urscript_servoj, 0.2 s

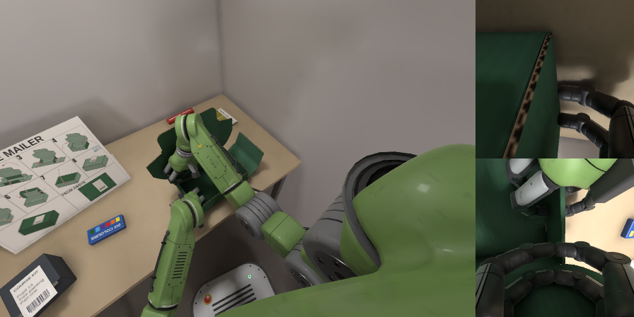R joints -18 -1 55 63 148 137 48, 514 25 99, 4 35 -94, -27 91 33, 0, tips 18 -6 131, 18 7 131, -18 6 131, -18 -8 131. L joints -37 -22 27 104 129 97 107, 463 28 11, 59 1 -81, -18 98 -11, 6, tips 19 10 127, 18 -13 125, -18 -12 126, -18 11 128. Torso joints 677. Base. Camera 100 -29 715, 54 -24 -81, -41 -91 0
servoj([-0.3073, -0.0148, 0.9645, 1.0975, 2.5836, 2.3903, 0.8428]) # right
rq_move(255) # right
set_thumb([0.018, -0.006, 0.131]) # right
set_index([0.018, 0.007, 0.131]) # right
set_middle([-0.018, 0.006, 0.131]) # right
set_ring([-0.018, -0.008, 0.131]) # right
servoj([-0.6387, -0.3773, 0.4785, 1.8202, 2.2537, 1.6890, 1.8748]) # left
rq_move(242) # left
set_thumb([0.019, 0.010, 0.127]) # left
set_index([0.018, -0.013, 0.125]) # left
set_middle([-0.018, -0.012, 0.126]) # left
set_ring([-0.018, 0.011, 0.128]) # left
set_torso([0.677])
set_base([0.000, 0.000, 0.0000])

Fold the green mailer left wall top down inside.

servoj([-0.3065, -0.0178, 0.9591, 1.1075, 2.5998, 2.3791, 0.8490]) # right
set_thumb([0.018, -0.004, 0.129]) # right
set_index([0.018, 0.002, 0.128]) # right
set_middle([-0.018, 0.003, 0.129]) # right
set_ring([-0.018, -0.003, 0.128]) # right
servoj([-0.6471, -0.3817, 0.4759, 1.8252, 2.2483, 1.6769, 1.8795]) # left
rq_move(255) # left
set_thumb([0.018, 0.005, 0.124]) # left
set_index([0.018, -0.007, 0.125]) # left
set_middle([-0.018, -0.003, 0.120]) # left
set_ring([-0.018, -0.005, 0.116]) # left
set_base([0.000, 0.000, -0.0003])
